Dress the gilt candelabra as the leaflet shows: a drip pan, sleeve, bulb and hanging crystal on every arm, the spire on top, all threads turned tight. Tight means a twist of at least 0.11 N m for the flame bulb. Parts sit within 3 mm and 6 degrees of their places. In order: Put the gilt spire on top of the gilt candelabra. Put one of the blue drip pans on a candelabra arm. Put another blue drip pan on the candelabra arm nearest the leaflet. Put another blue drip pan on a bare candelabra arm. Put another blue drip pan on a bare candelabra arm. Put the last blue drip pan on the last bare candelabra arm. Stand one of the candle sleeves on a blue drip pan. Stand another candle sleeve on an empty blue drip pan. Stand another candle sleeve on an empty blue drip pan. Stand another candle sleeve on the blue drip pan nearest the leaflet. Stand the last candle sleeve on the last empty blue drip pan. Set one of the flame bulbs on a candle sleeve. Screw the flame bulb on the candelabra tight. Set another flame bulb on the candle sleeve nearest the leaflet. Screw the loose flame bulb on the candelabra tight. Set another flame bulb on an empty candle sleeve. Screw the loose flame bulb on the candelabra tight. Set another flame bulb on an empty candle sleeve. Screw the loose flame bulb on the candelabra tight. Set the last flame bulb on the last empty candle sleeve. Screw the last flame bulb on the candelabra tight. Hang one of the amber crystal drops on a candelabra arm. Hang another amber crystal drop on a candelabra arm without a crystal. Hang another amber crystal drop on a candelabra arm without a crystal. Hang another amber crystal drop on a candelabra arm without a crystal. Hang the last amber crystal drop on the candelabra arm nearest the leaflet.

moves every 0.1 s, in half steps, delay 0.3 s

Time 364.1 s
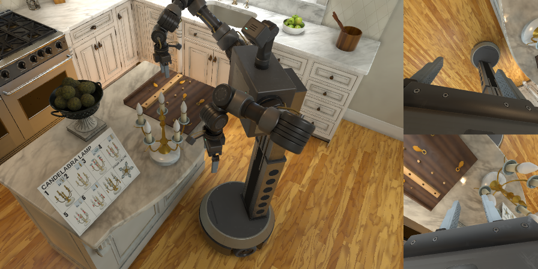C547 R456742580508599494540491409046e480663639 L515729432500600500477500597110e568656400

R483584574501524496500
R488586570501522496500
R493590569501522496500
R498590567501522496500
R504592563501522496500
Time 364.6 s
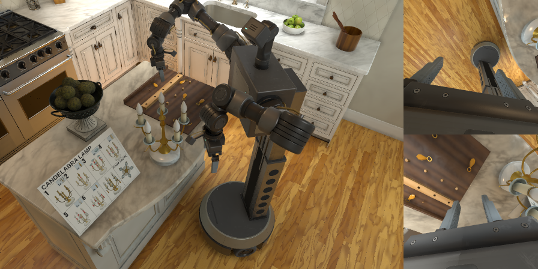C547 R450765600511599492519490402046e479678652 L515729432500600500477500597110e568656400

R508590556501520498500e511568542
R512586551501520498500e513572541
R511572540501516498500e513552530
R511556529501512498500e510540520
R507536515501508498500e504532512
